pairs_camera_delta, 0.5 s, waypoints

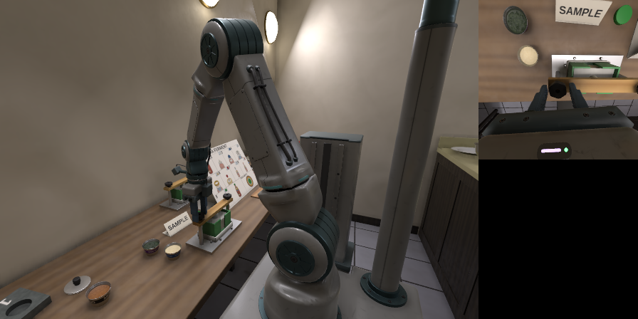R -134 186 762, 1 96 28, 39 -26 88, 43. Base. Camera 516, -1 -96 -27

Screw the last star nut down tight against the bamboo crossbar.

position x=+0 y=-1 z=+0 rotation rx=-0.6 ry=-61.6 rz=-17.9 | base forward=+0 left=+0 turn_left=+0.0
